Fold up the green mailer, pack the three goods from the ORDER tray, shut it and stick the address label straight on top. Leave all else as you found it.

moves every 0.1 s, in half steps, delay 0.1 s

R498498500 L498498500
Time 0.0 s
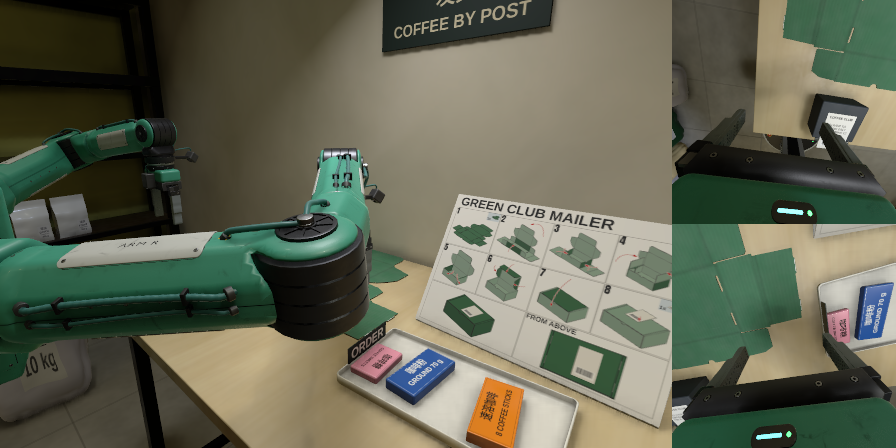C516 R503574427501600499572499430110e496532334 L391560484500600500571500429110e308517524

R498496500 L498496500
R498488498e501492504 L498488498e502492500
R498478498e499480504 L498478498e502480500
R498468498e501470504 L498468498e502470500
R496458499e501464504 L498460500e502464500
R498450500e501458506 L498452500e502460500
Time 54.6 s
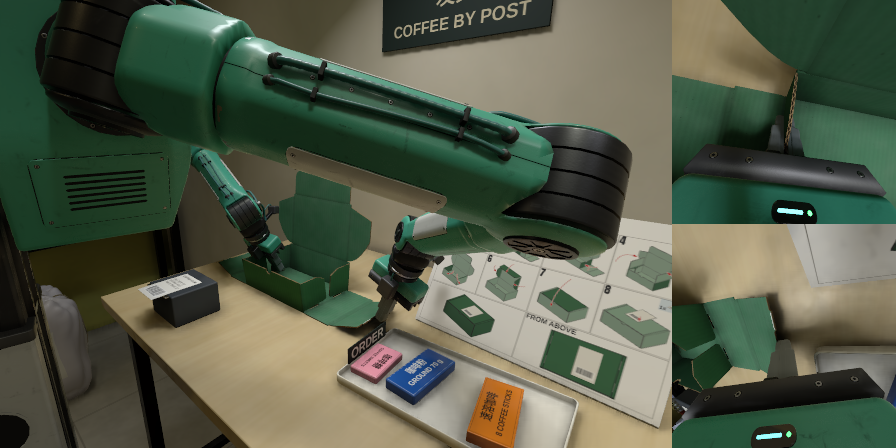C516 R523600433471592527567540437000e549513333 L458604506532587537575501433003e385507542

R446482549502500502517e503500547
R454480542507500505500 L498510498
R459474537514500513539
R459472535519500520500
R459470537522500522513
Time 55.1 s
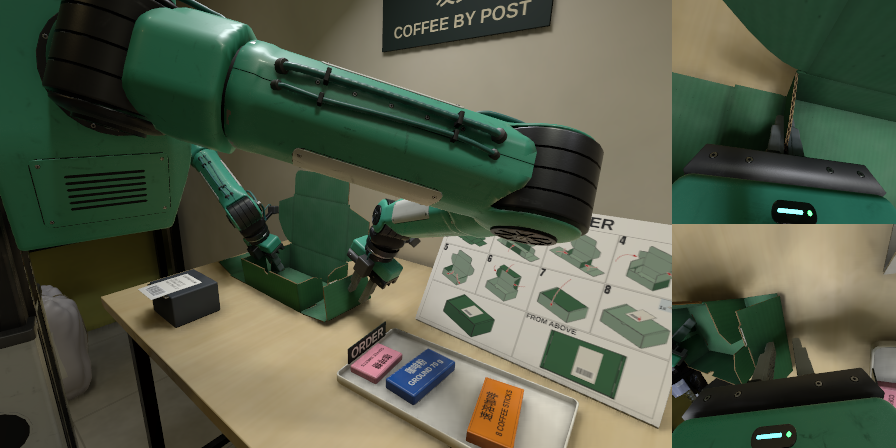C516 R510593445466588532564547440037e550514341 L458604506532588536574500433003e385507542

R456476539517500517500
R453482544
R448490547502500502500e498504555
R450498548500500498500
R460506539498502489500
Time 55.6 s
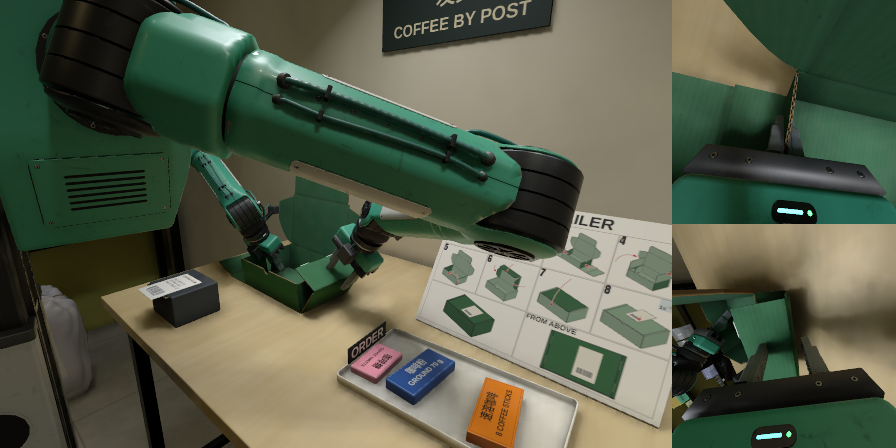C516 R498587456455579542558561446049e548518347 L458604505532588536574500433003e385507542

R470512529496504479500
R484512519495504471500
R496512511494506464497
R503514505495508462500
R508516503495508460491
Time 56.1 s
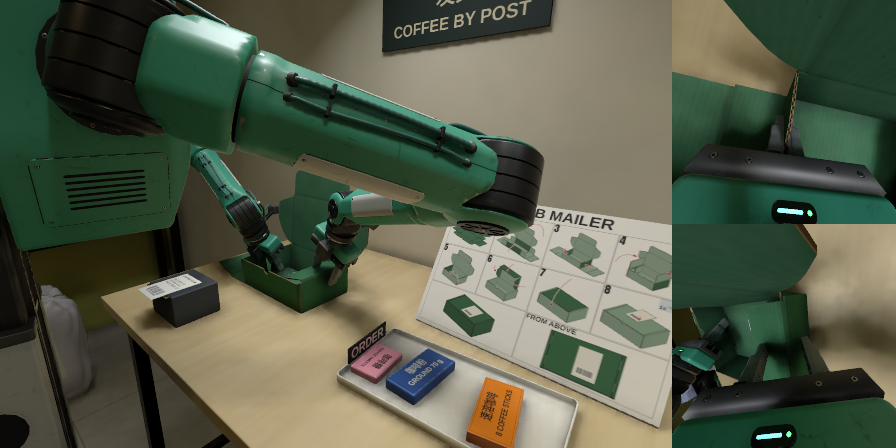C516 R492590464475588541567547442049e547517361 L458604505532588536574500433003e385507542

R509516504495506460500
R511518504495506460492
R514520503497508461500
R514524503497508461490e481510549
R516524501497508461491e478510551
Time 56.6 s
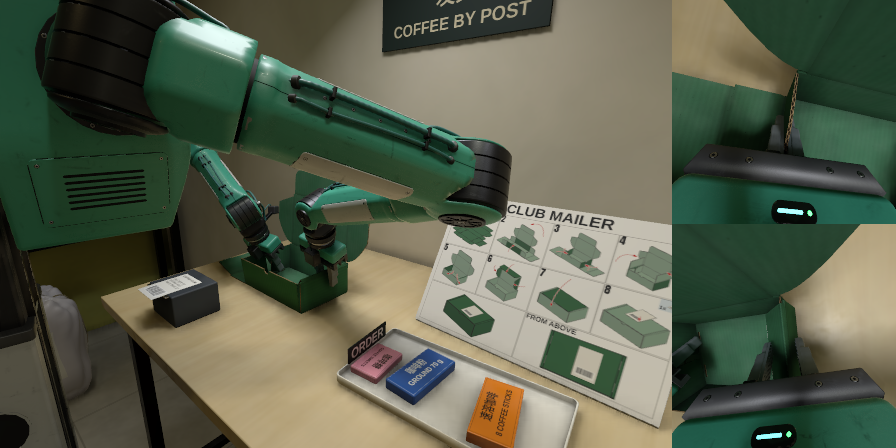C516 R494594465510592539574519436033e543518372 L458604505532588536574500433003e385507542

R518524501497508463500e477512547
R514520499498506477500
R509510498498502491500
R507504495
hold
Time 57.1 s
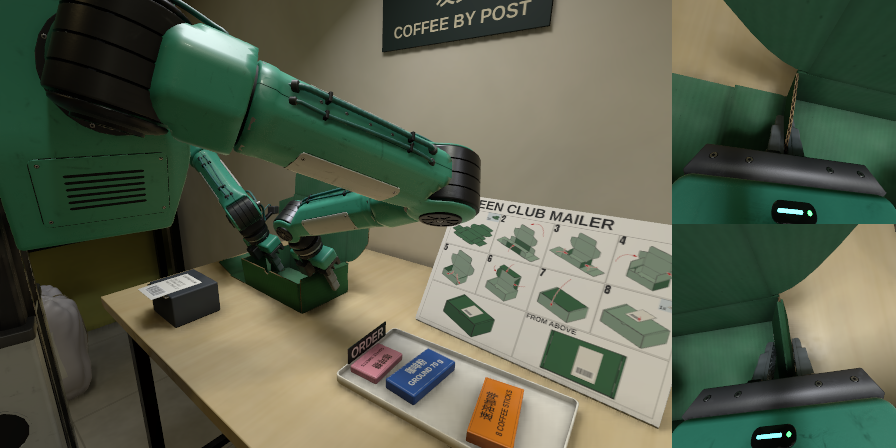C516 R496597466534586537573501432025e539520382 L458604505533588536574500433003e385507542

hold
hold
hold
hold
R507504493498500500482
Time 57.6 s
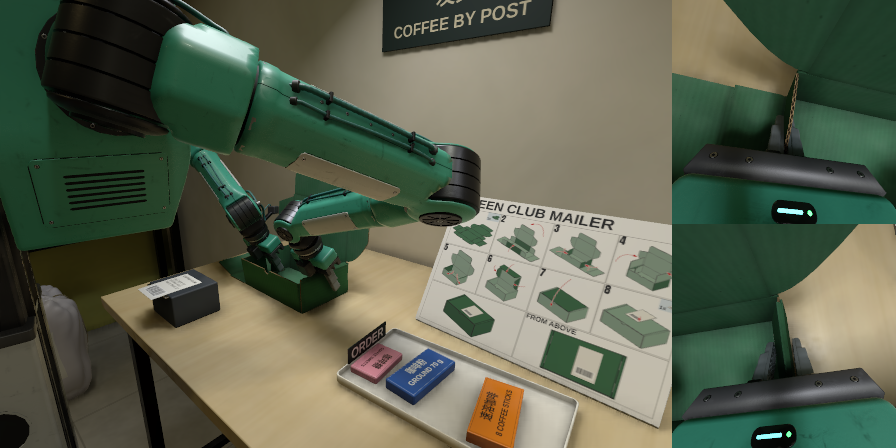C516 R496598466534586537573500432025e539520382 L458604505533588536574500433003e385507542

R510506492
R510506490
R508506491
R505512493
R505518493
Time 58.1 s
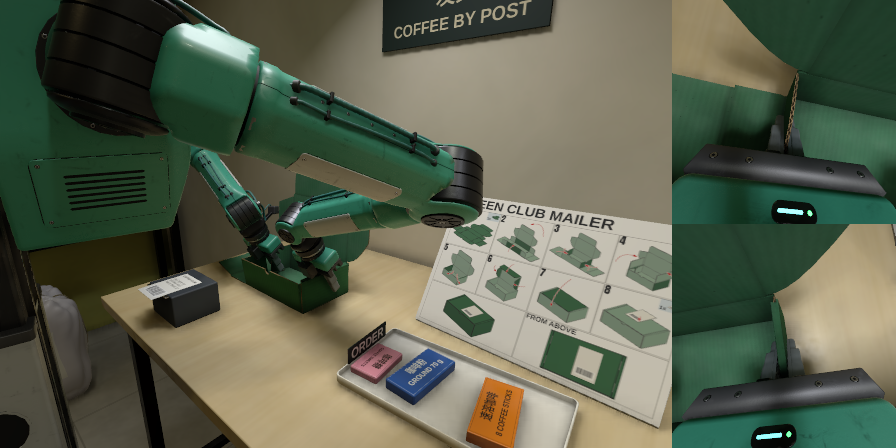C516 R497598465534586537573500432010e540520381 L458604505533588536574500432003e385507542

R505526493
R505534493
R503536492
R503534492
R503532492
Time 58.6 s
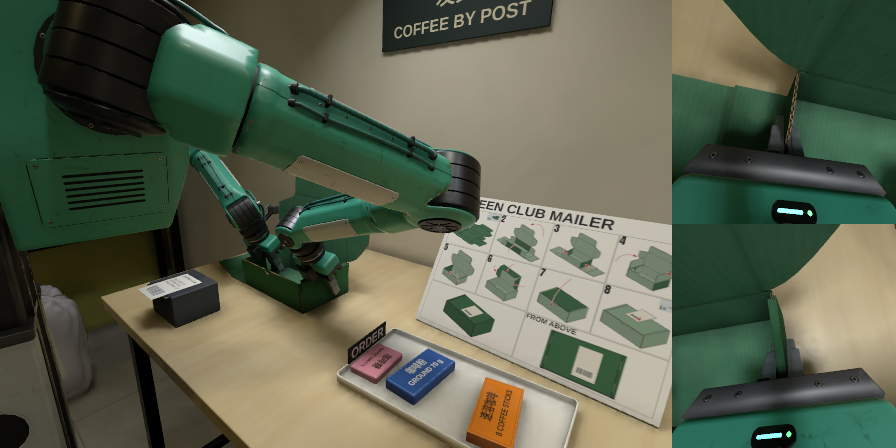C516 R498601465535586537573500431009e539522380 L458604505533588535574500432003e385507542

hold
R505528495
hold
hold
hold
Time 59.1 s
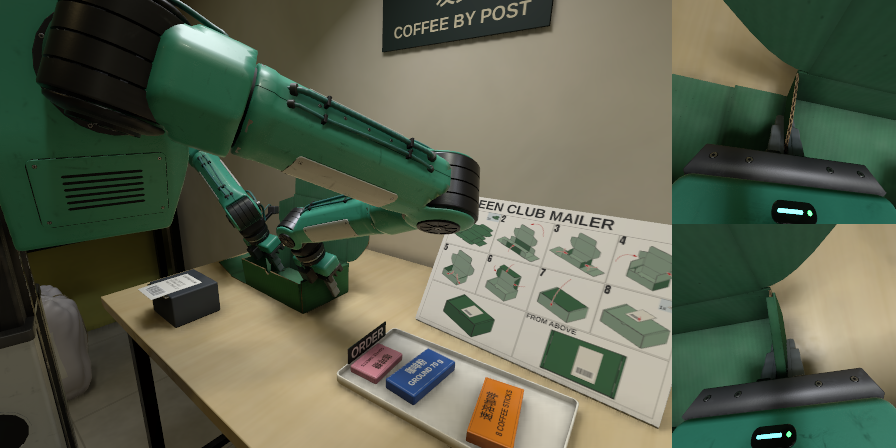C516 R497602465534587535572500431009e539523380 L458604505533588535574500432003e385507542

R505530495
R505534495e494512499
Re494512499
R507534495503498496500
hold
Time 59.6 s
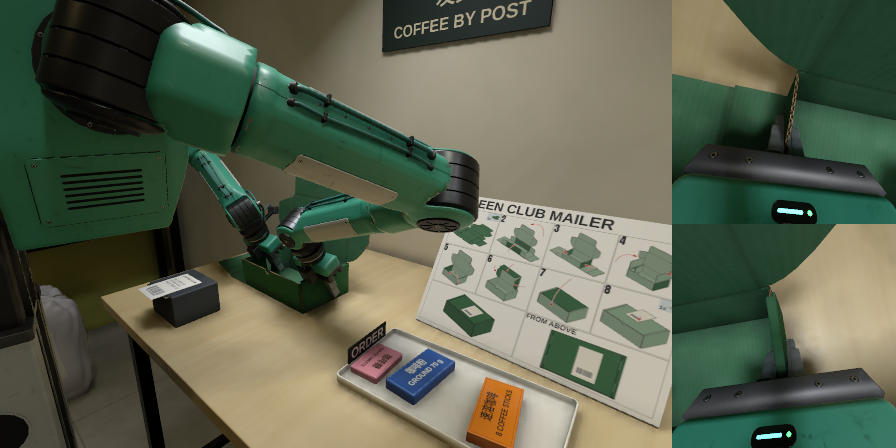C516 R497602465533588535572500431010e539522381 L458604505533588535574500432003e385507542

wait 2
R507518497 L488484490500500500523
R507508497 L478456478
R507504497 L472424466e477472506
L466414465500500500495e472464507
L462428483487502502500e444452504
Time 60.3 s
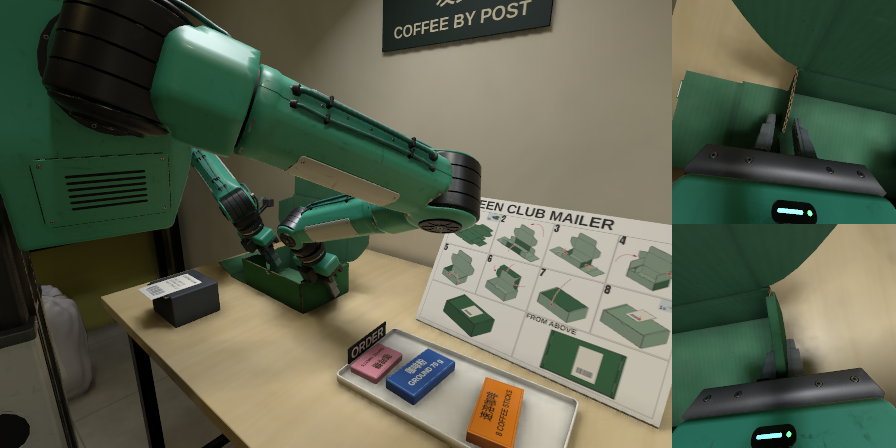C516 R497602465533588535573500431009e539522380 L454595502533588535574500432026e381504543

L460450507475504505492
L452464528462506509500
L446472541453508510496
L439486556450508505500
L435500567453506499493
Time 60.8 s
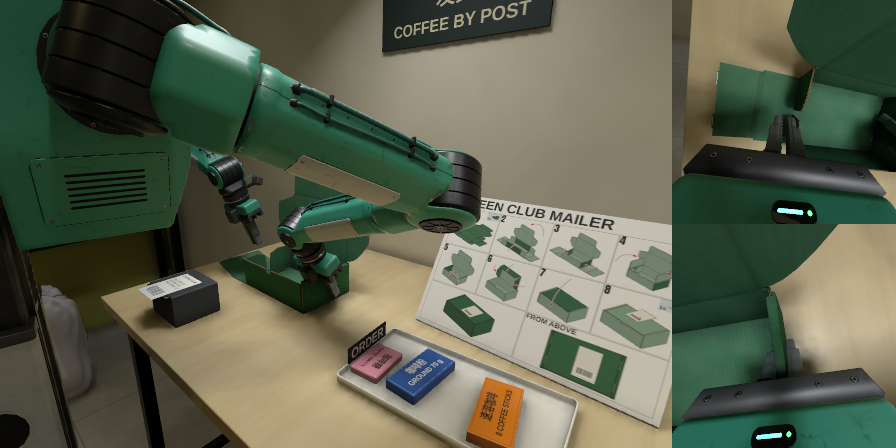C516 R498602465533588535573500431009e539522380 L442582505528596510571486431007e354489541

L429514574460506497500
L431528575468506496500
L439552564480504500500
L450568552489502504500
L466572532497502506500
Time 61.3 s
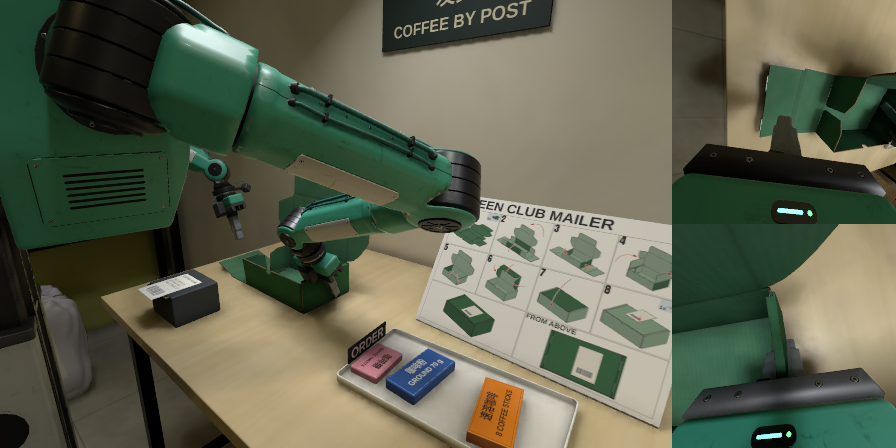C516 R498602465533588535573500431009e539522380 L424588525529593477568463436000e330487531

L479562516503502507500
L489538506505500505500
hold
hold
hold
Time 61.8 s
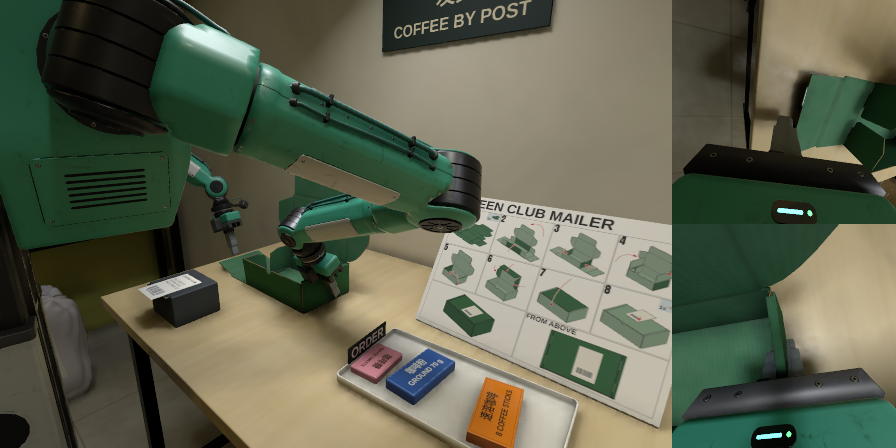C516 R498602465533588535573500431009e539522380 L419601530526594476569465436000e335489534

hold
hold
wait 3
L507512493500502500500
L515522486
L522510480495502495500
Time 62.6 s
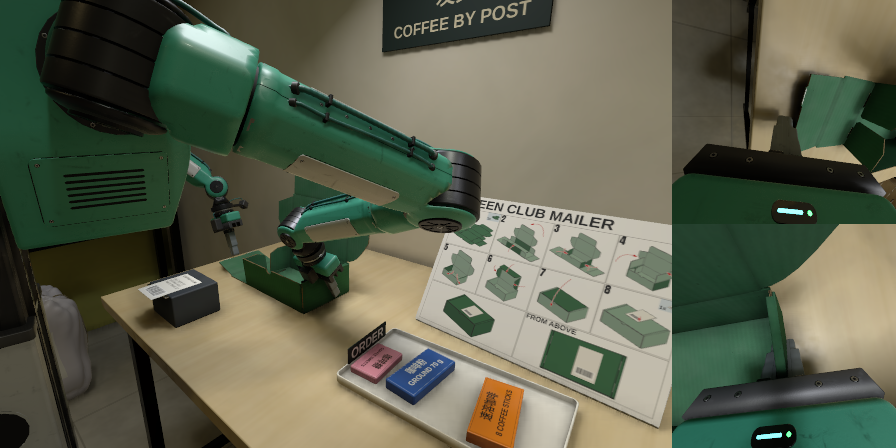C516 R498602465533588535573500431009e539522380 L420602530525594476568465436000e336489534

L527488475492502490500
L533468467492500490500
L540458459
L550466448
L552480451498500498517
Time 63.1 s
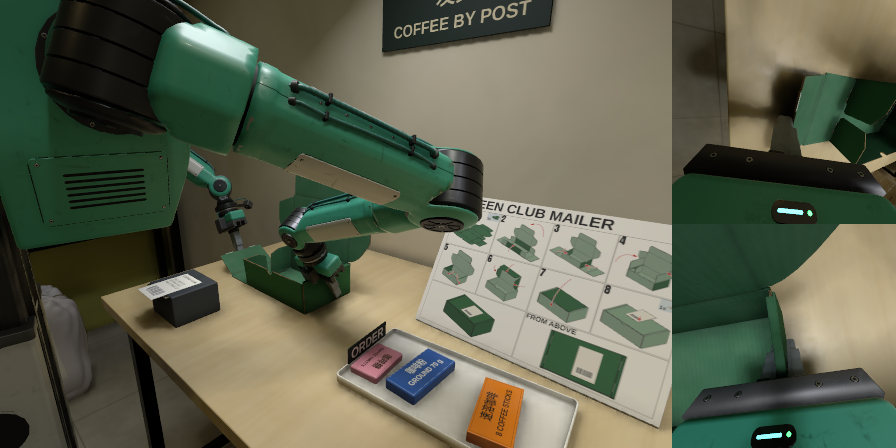C516 R498602464533588535573500431010e539522379 L426598524530591472566459437000e338489535

L545480455493500493500
L540474459486500485535
L536472460479500480500
L538470460478500478513
L543474457485500483500e523504508
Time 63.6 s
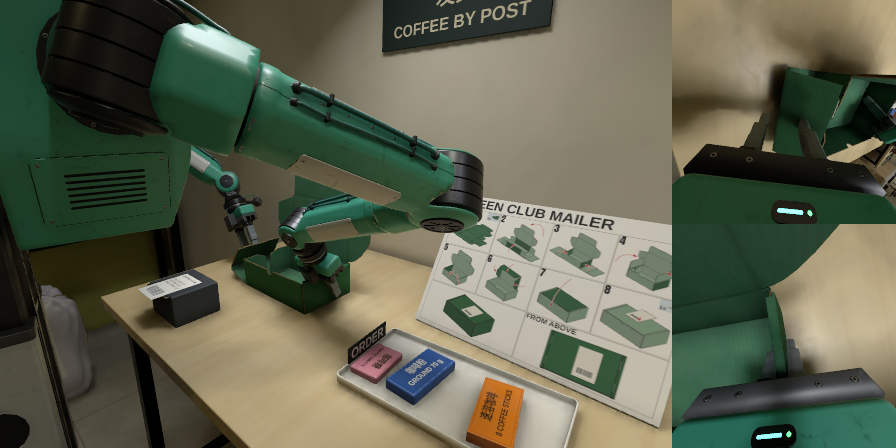C516 R498602464533588535573500432009e539522380 L438592512538585463561447441044e342491537

L547482454494500491500e540500516
L552490451e549502519
L550498450502500500500e558508519
L540506461511498504500e558506517
L531510473522496504500e546508513
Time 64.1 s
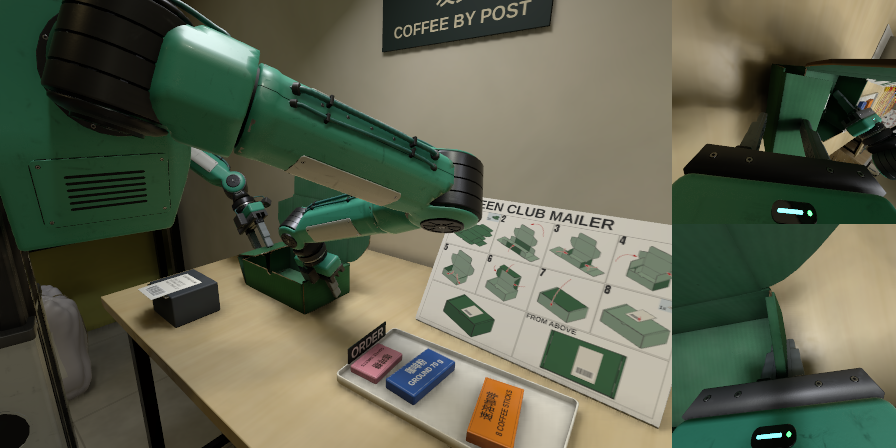C516 R498602465533588535573500432009e539522380 L451588500544579458557439445050e351492540

L521510486529494505500e539510509
L513510496535492507497e535514507
L508512503539492507500e534522504
L507514507539492507500
L506516511540490505493
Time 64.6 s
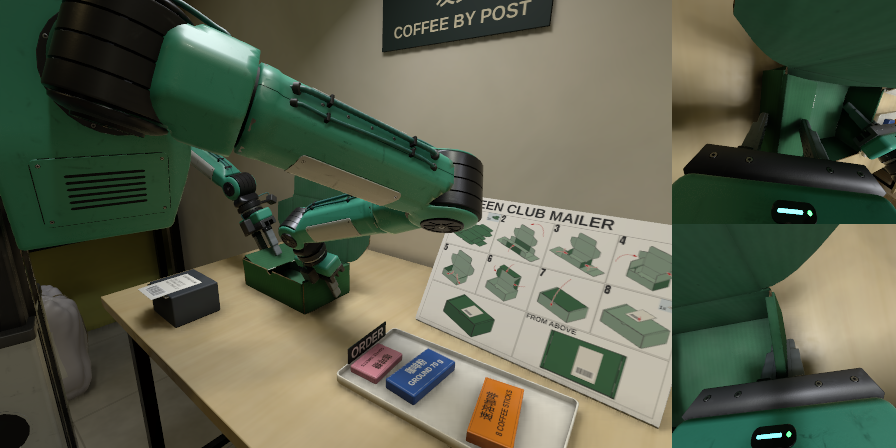C516 R498602465533588535573500432009e539522380 L456591497542589483563458434047e361495543

L504516511540490505485
L504520511540492505500
L506522513538492503491
L503524515538492503500
L504522513536492503500e564536494
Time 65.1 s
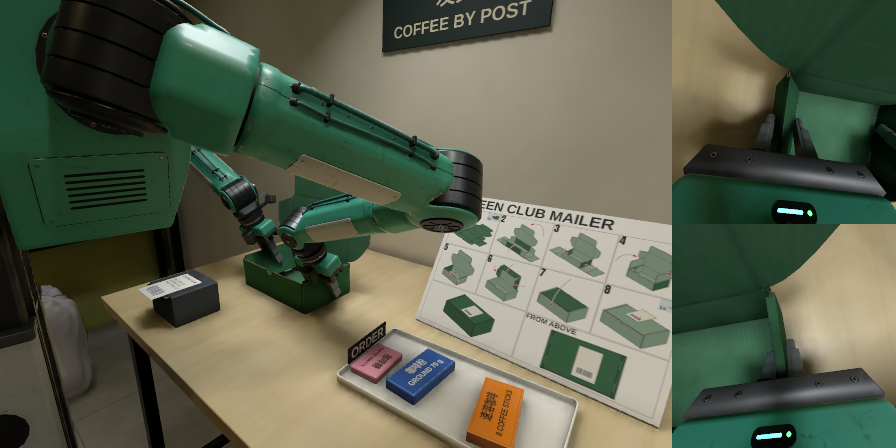C516 R498602465533588535573500431009e539522380 L457595500537591519570487430026e373504543

L502516509524496502500e543522496
hold
L497508506
hold
L497504504
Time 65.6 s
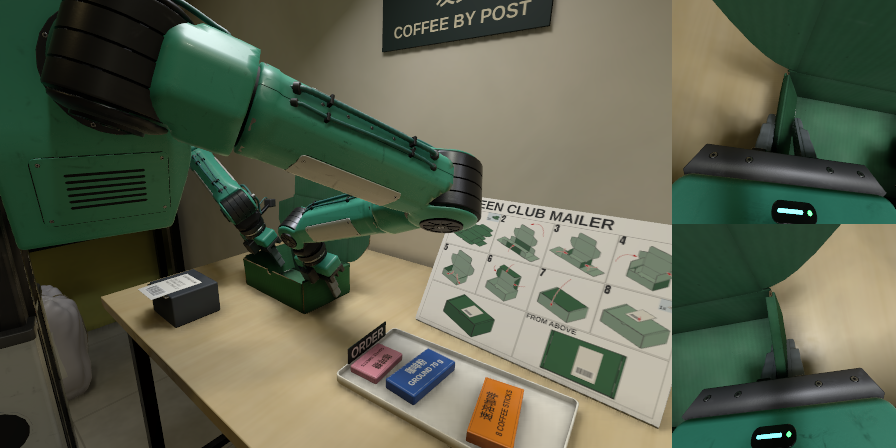C516 R498602465533588535573500431009e539522380 L458598501536586536572499430025e381509542

L497504504502498502482
L495504505
L495506505500500502500
L495506505
L495506505
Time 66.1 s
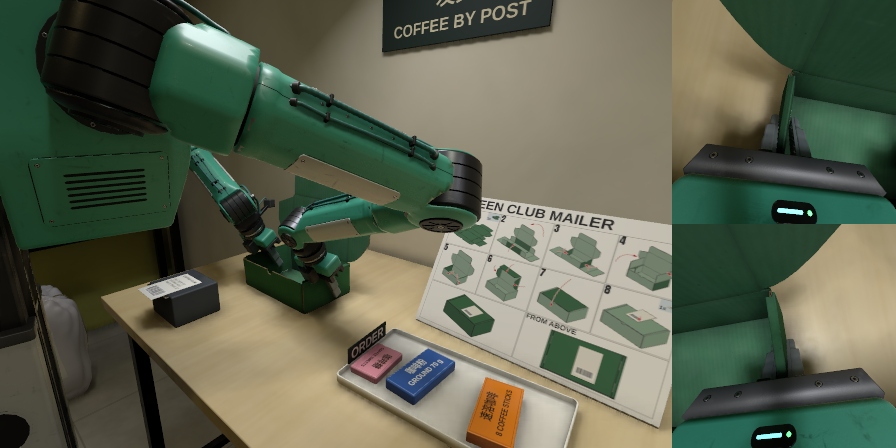C516 R498602465533588535573500431009e539522380 L457598502536586536572499431015e380509542

L495512505
L495518505
L497526504
L498532502
L498534502
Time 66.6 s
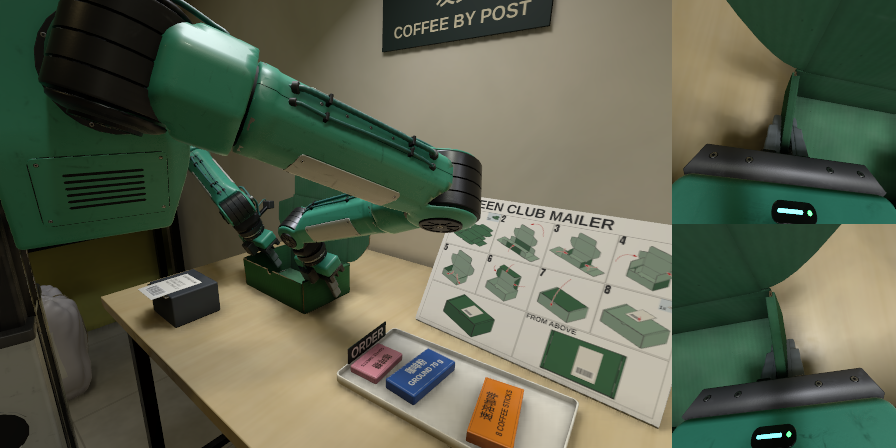C516 R498602465533588535573500431009e539522380 L457600503536586537572499431010e379509542

L496534501
L498534502
hold
hold
hold
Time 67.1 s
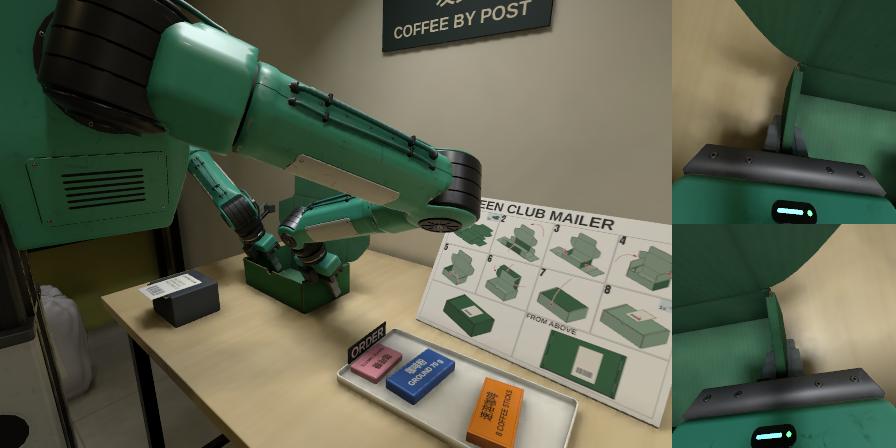C516 R498602465533588535573500431009e539522380 L456602503534587535572499431010e380510541

hold
hold
hold
hold
R498512498503500496521 L499528504502500498521
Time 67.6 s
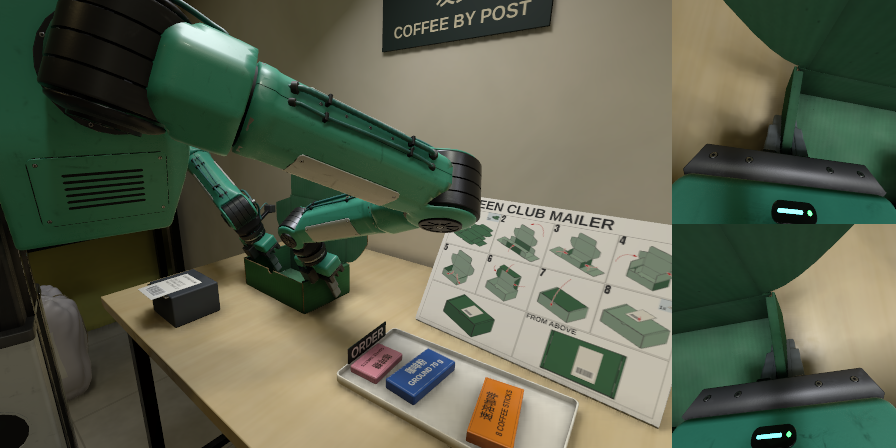C516 R498602465533588535573500431009e539522380 L456602503534587535572500431009e380510541

R496520497 L499530504
R497526495 L499530504
R495532495 L499532506
R495532495503502494500 Le511518496
R495526495e493516505 L499526506509500496500
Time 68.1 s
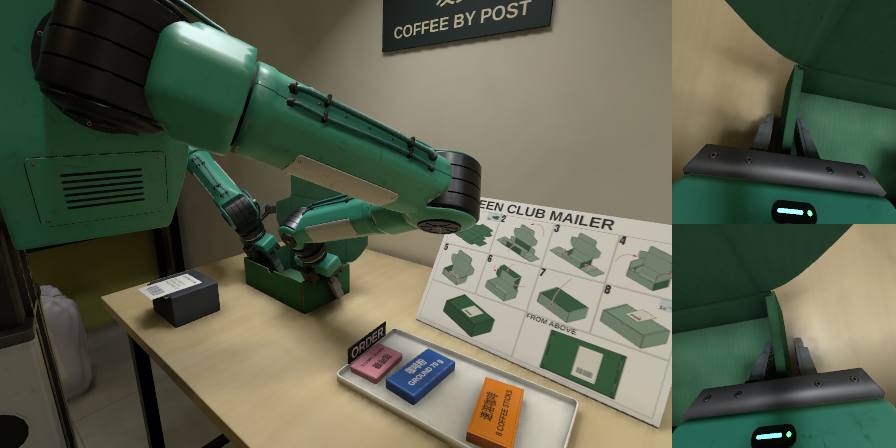C516 R498602465532588534573500431030e539522380 L456603502533589532572498431030e380510541

R492504490e498506502 L495504503
R484474485e504494499 L489476496
R474436475e509482496 L477442481
R466408463505500495500e515464495 L467414469
R472408452502500498500e521458486 L461408470502506502500
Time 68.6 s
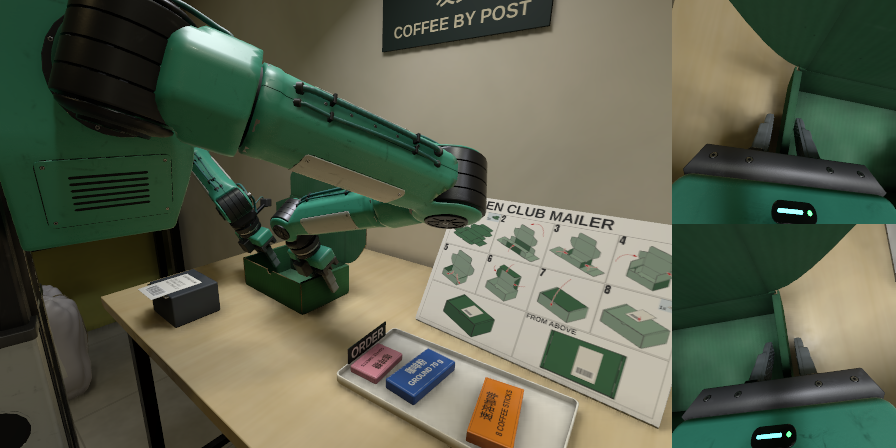C516 R494594461534587535572500431030e540520380 L453595500534587535572499431030e378508542

R490428443498498502505e524462472 L458420484498514510500
R525458429493496505500e534462435 L457442514494528519500
R556484415490496508508e541458400 L455466543489540526500
R574496400488494510500e538456375 L453476556486546532500
R581500393486492512506e531454357 L453478558486548532500
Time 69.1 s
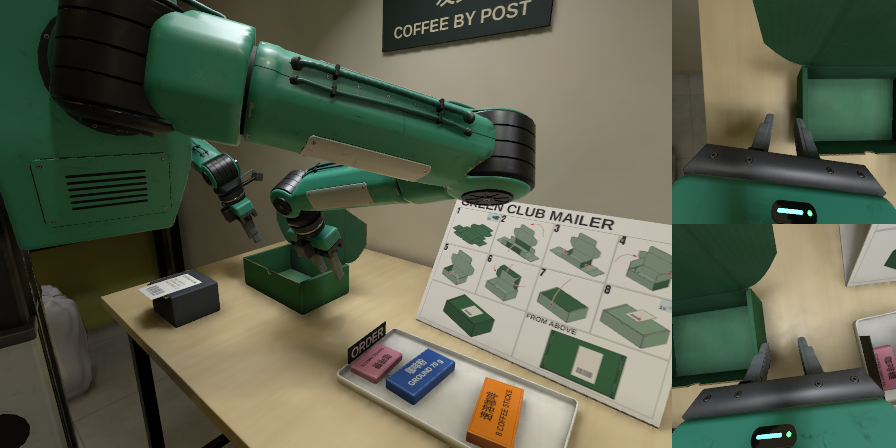C516 R499580443530590532574499433041e548509366 L441579504527594522553505415030e360493542

R583502391486492512500e519450355 L452478560486550532500
R585502392486494512505e506448359 L454480561484550532500
R583500391486494512500e493452360 L456482559486548530500
R583500393486494512506e481458370 L460482550489542526500
R583500393486494512500e474460379 L477488526493526517500
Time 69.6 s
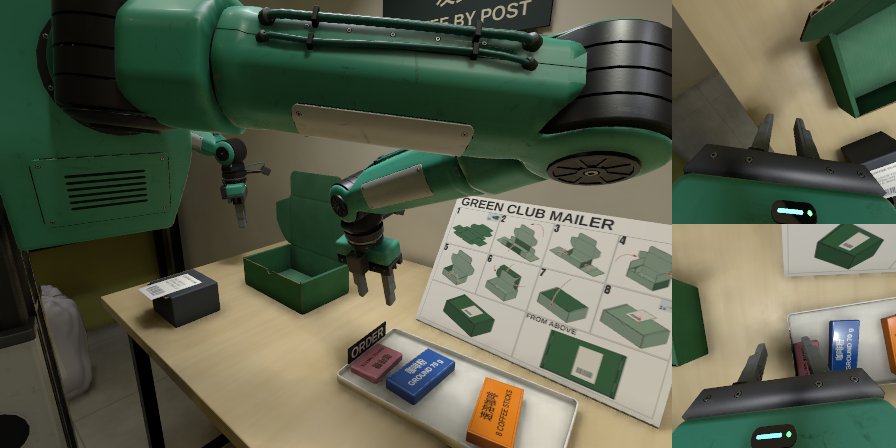C516 R522581413518596521579499439058e552496327 L429573520505600502510502400030e342485537

R585502392486492512505e467462390 L492496509
R585502392486492510500e463472404
R583500393486492510505e462478418
R583500393486492512500e463484428 L498500498
R580502397486492510503e466490441
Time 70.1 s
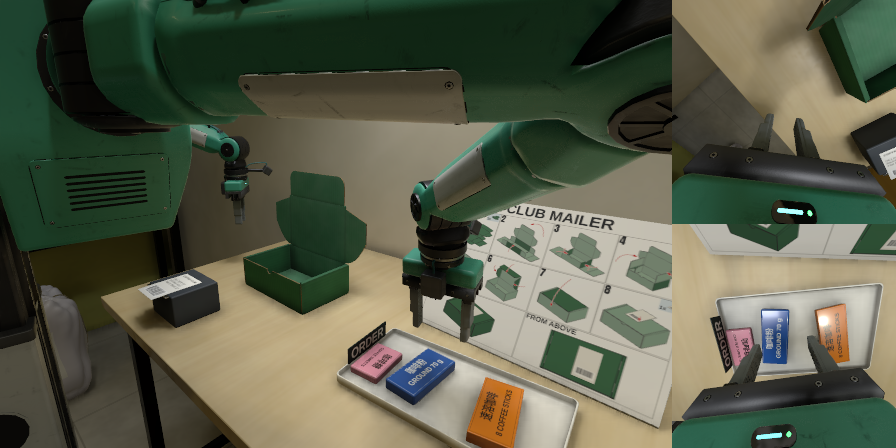C516 R546581384506599508583499445067e542487297 L427572523500600500502500400030e341484537

R567516411486494508500e478500465 L498500498
R551534434491496506500e494504491
R529548465493498503500
R508552487
R498536498
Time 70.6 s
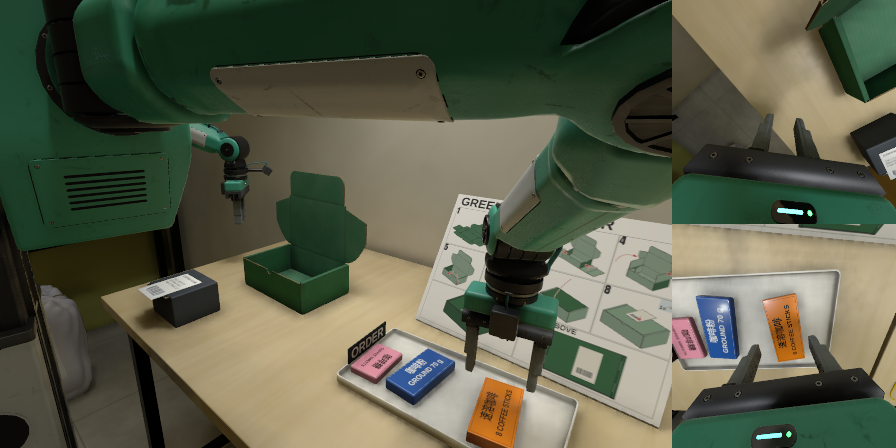C516 R560589367499600500585500448070e537486288 L427572523500600500502500400030e341484537

hold
hold
hold
hold
hold
L498500502
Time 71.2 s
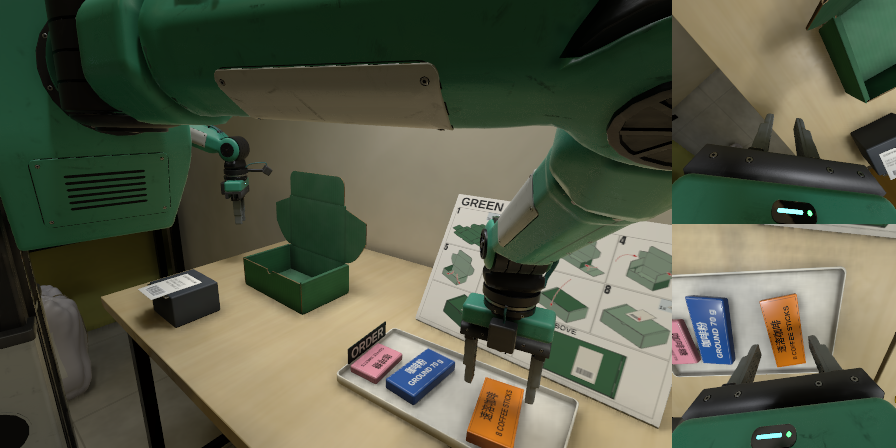C516 R560592367500600500585500448070e538488290 L427572523500600500502500400030e341484537

L496500501
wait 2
L498500500
hold
R500510498
R503530496
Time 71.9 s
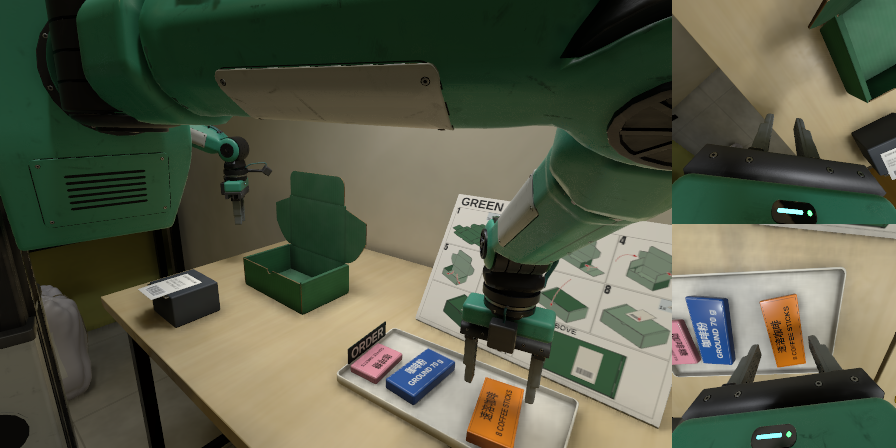C516 R560592367500600500585500448070e538488290 L427573523500600500502500400030e341484537

R503542496
R501542496
R498530498500498498496
R498514498
R498504500502500500496
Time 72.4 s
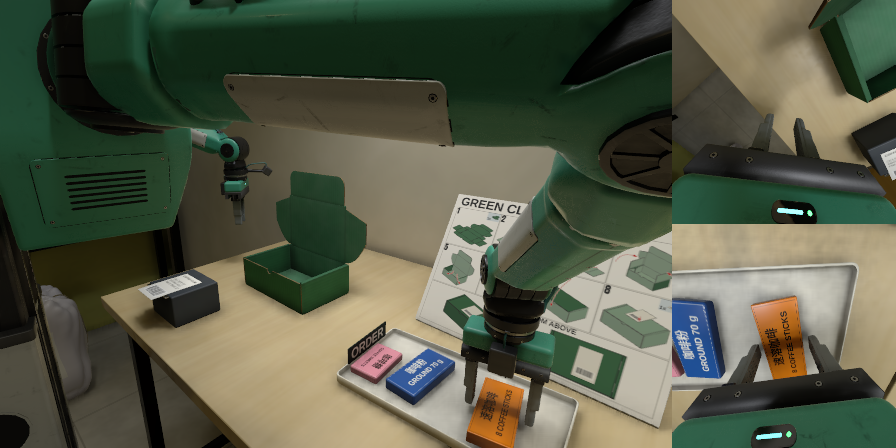C516 R561602367500600499586500448067e540491293 L427573523500600500502500400030e341484537

hold
R498502500500500500496
hold
R498500500500500500496
hold
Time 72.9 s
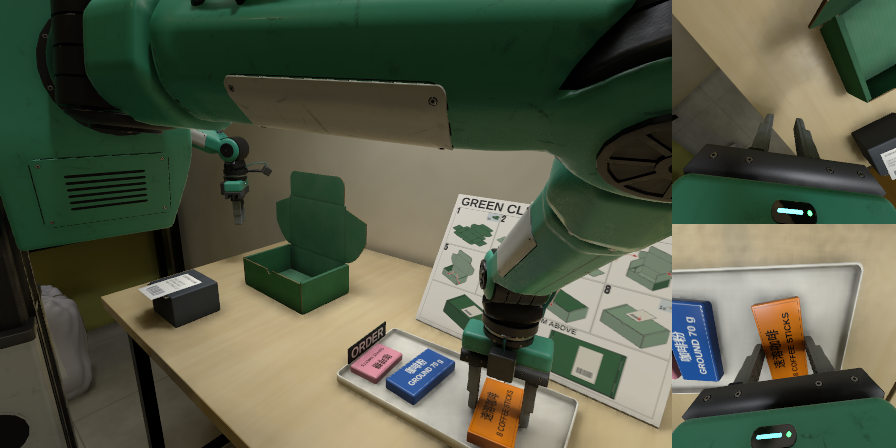C516 R561603367500600500586500449059e540492294 L427573523500600500502500400030e341484537

hold
R498468498500500500496
R498436500
R493416507500498500500e490470480
R483412517500494500500
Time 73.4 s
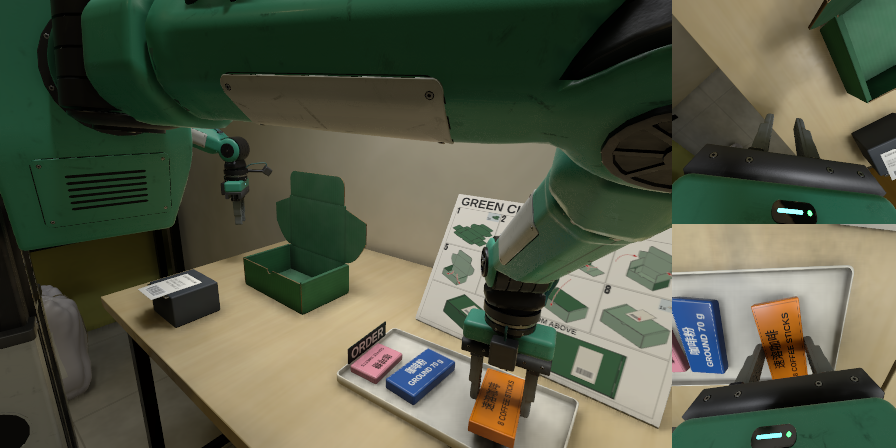C516 R561596367500600500586500449057e539490291 L427573523500600500502500400030e341484537

R466430542500486500500
R447456565500478500500
R433476587500470500500
R421488599500466500500e547496588
R416492602500464500500e549494609
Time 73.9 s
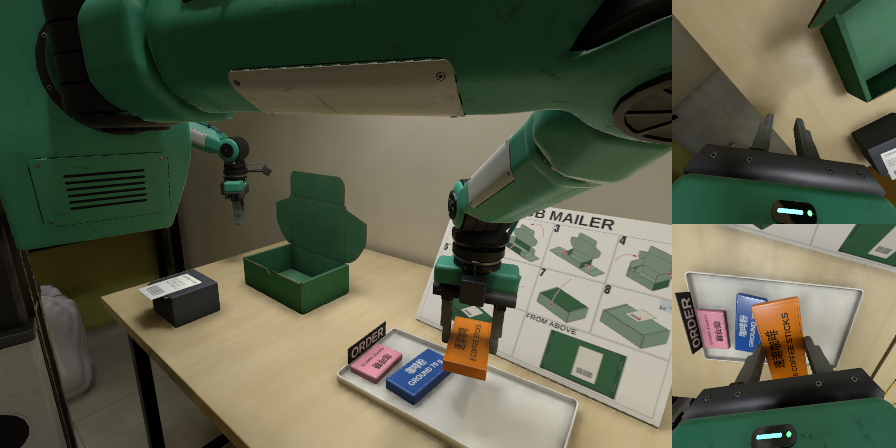C516 R550581380501600500593500463057e542486296 L427573523500600500502500400030e341484537

R416492602500464500500
R416492602500466502500
R416492602500464502500
R418494603502464500500e520506634
R418494603502464500500e511502636
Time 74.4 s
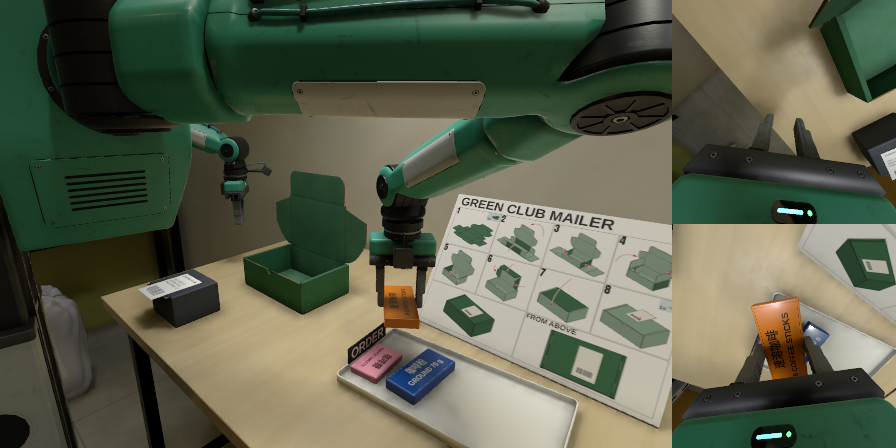C516 R527579409500600499600500496057e553486327 L427573523500600500502500400030e341484537

R418492603500464500500e501508638
R418492601500464500500e491508635
R420492601502466500500e482506629
R418492603502466500500e472508629
R418494601502464500500e463514623
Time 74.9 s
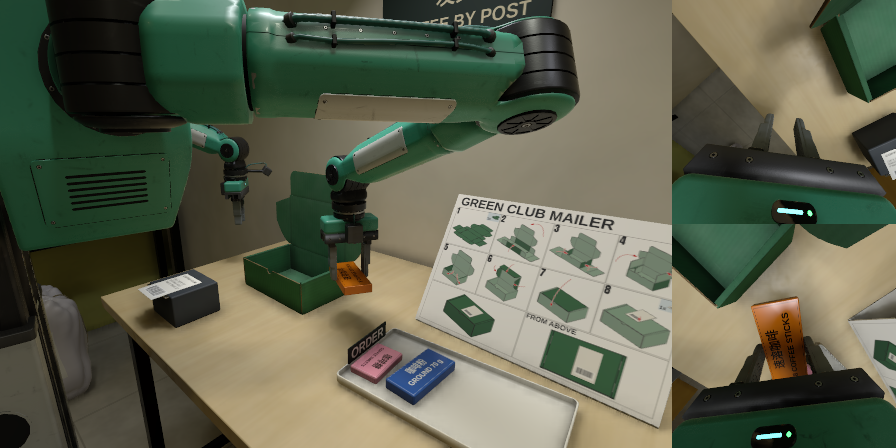C516 R505578437500600499596500529057e552487364 L427573523500600500502500400030e341484537

R418492601502464500500e453512621
R420492601500464500500e446510616
R418492601500466500500e439512611
R423492596502466500500e434510602
R431496585502470500500e438512584
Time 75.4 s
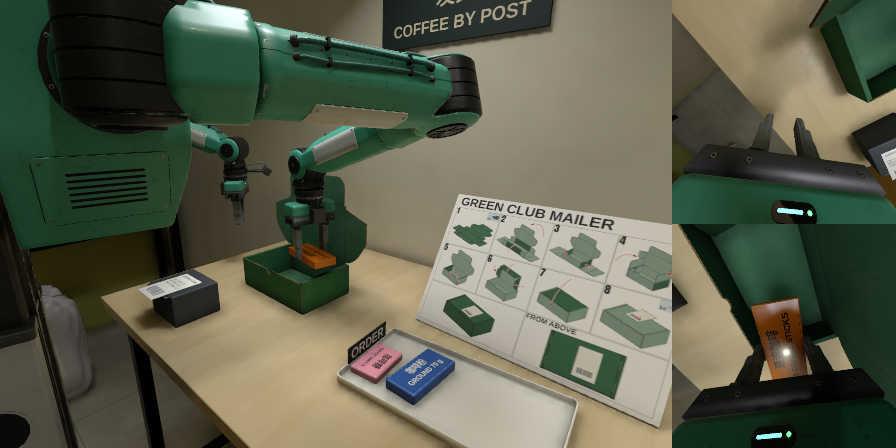C516 R482576465500600499581500559057e538490397 L427573523500600500502500400030e341484537

R450504560502478500500e450514560
R472512531502488500500e469516533
R492510509e487508514
Re497502504
R501498496
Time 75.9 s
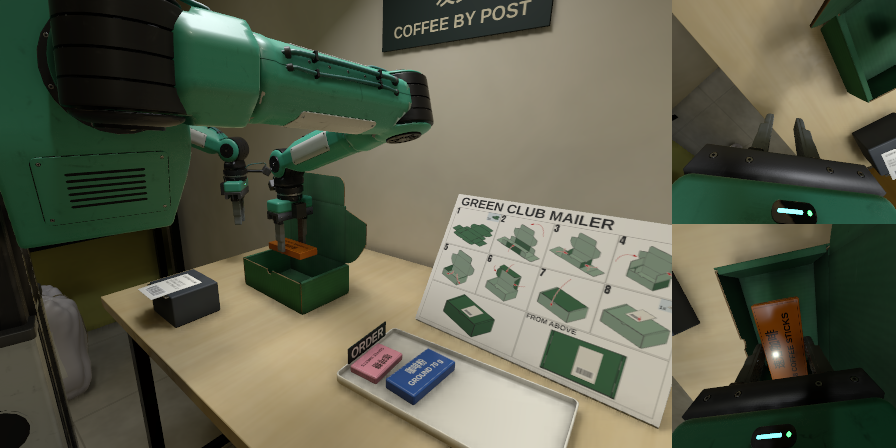C516 R471578480500600500569500572057e528493411 L427573523500600500502500400030e341484537

hold
hold
hold
R501498496
R501498494
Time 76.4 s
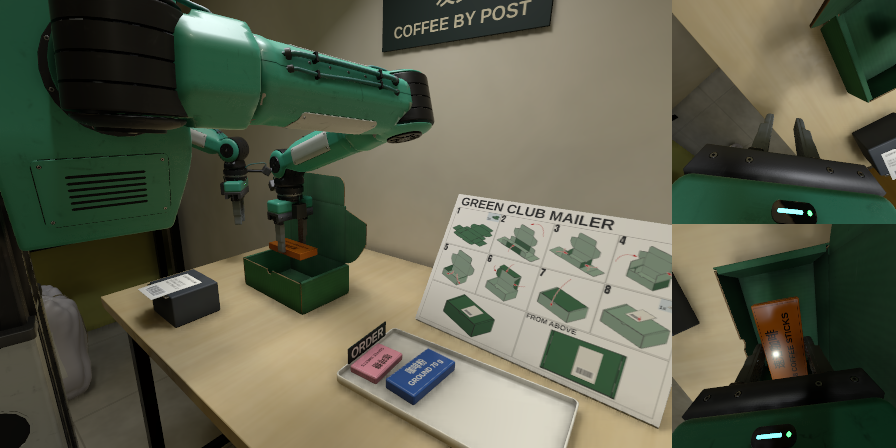C516 R471578480500600500569500572057e528493411 L427573523500600500502500400030e341484537

hold
hold
hold
R499526496
R499556496
R499572496
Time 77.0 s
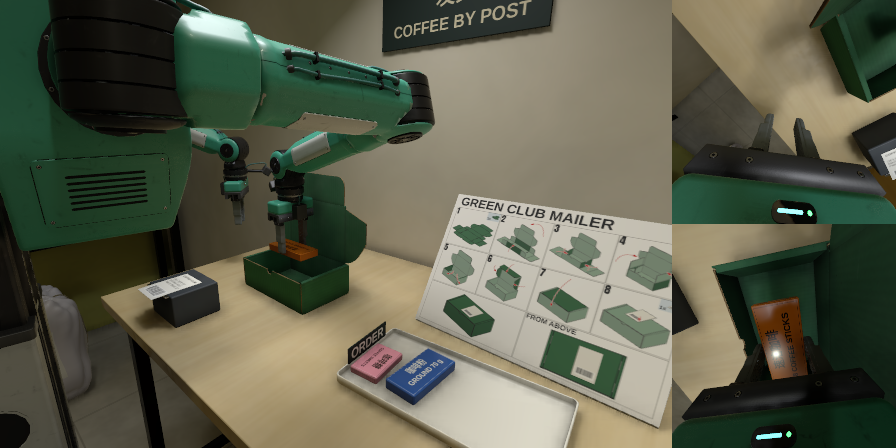C516 R471580479500600500569500572057e528494411 L427573523500600500502500400030e341484537

R501576496
R499574494e485542503
R499564494
R501544496
R500528498
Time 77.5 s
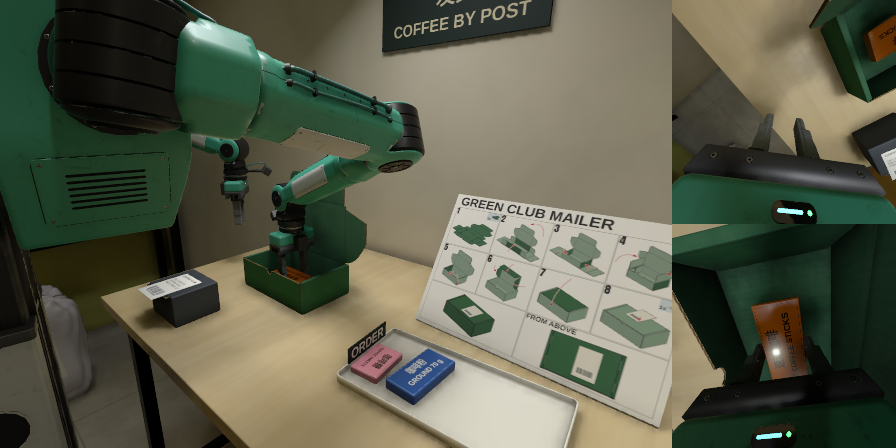C516 R471600479500600500569500572057e524506411 L427573523500600500502500400030e341484537

R498512498
hold
hold
R498500498500500500514
hold
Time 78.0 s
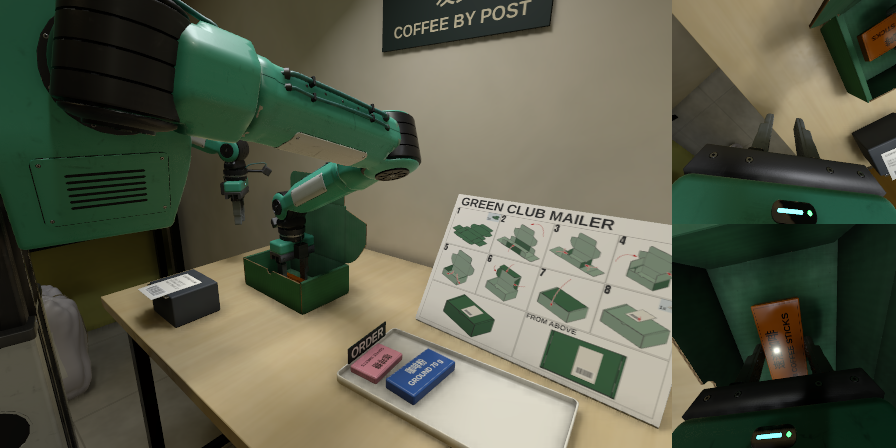C516 R471603479500600500569500572057e523509411 L427573523500600500502500400030e341484537

R498498498
R500490498
R501462496
R501432496
R498406498e516444499
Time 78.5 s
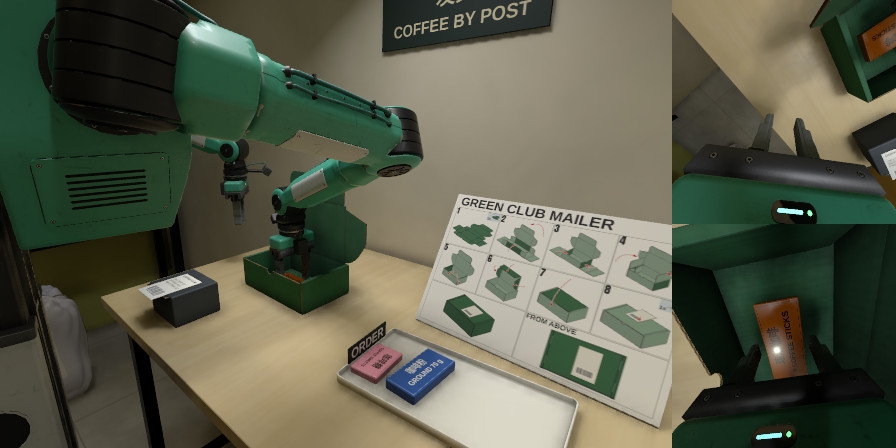C516 R471598479500600500569500572071e524507411 L427573523500600500502500400030e341484537

R501396496500502500500e516432499
R510406481500508500500e525440484
R523430462500518500500e535460466
R545462435500532500500e550478440
R563488412500544500500e560490418
